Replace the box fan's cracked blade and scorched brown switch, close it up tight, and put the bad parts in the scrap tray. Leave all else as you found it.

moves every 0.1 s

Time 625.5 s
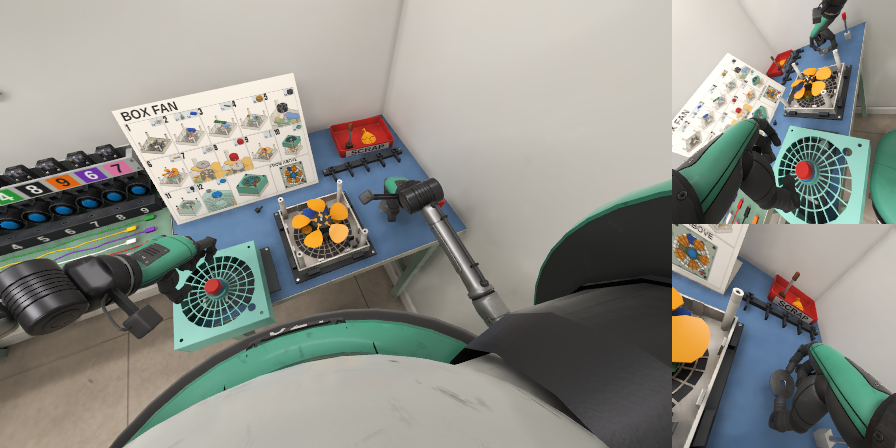C559 R536645350500600500497500600023t516520607i517572608m506545563r490543556l478542551e572599248 L436616291500600500461500408029t516484607i516422608m506457574r490460566l479461560e378544204 E485559

R493459498499499499500
R488454497
R476461492
R463473487500499500500e491502509
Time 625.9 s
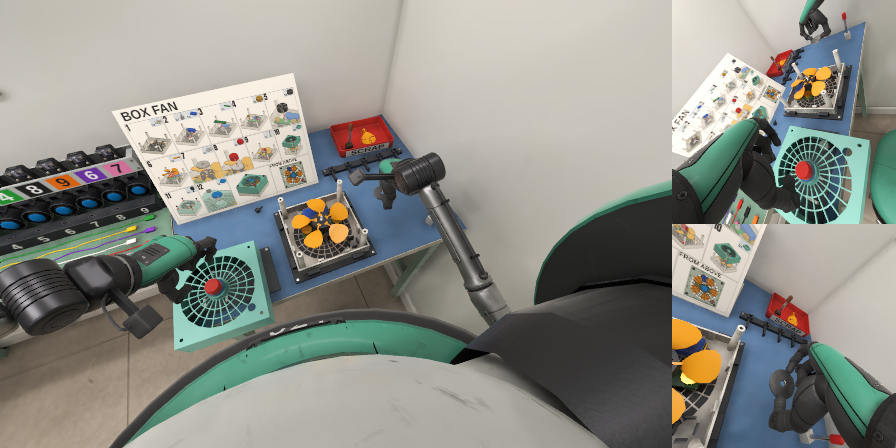C559 R528628347500600500496500600023t516520607i517572608m506545563r490543556l478542551e570599251 L436616291500600500461500408029t516484607i516422608m506457574r490460566l479461560e378544204 E485559

R454487484e493501510
R451496483499499500500e493501512
R449500483e491501514
R451502483e492500517
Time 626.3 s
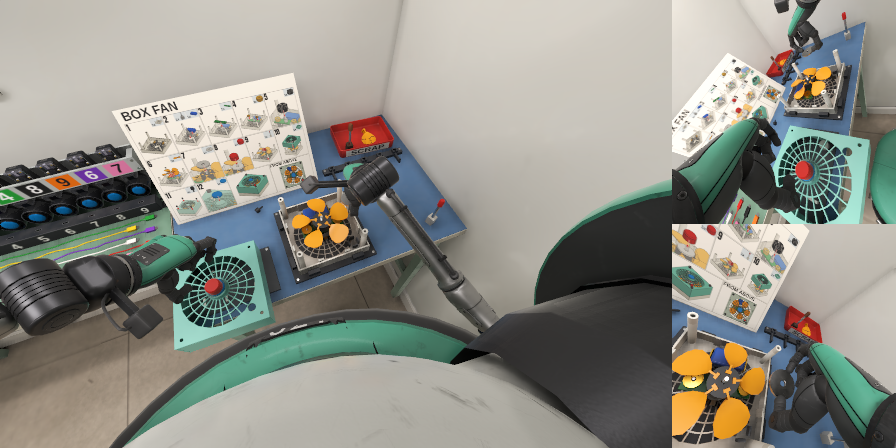C559 R507626340501600500495500600023t516520607i517572608m506545563r490543556l478542551e566599256 L436616291500600500461500408029t516484607i516422608m506457574r490460566l479461560e378544204 E485559

R455507484e491500515
R461511486e492499514
R474514490e495500508
R487514495
